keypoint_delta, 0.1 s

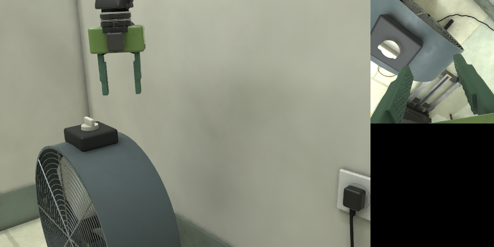R -144 183 881, 0 100 0, 100 0 3, 59. Camera 788, -1 28 96, 100 4 0

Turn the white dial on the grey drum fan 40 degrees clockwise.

R478500505509500491491500511
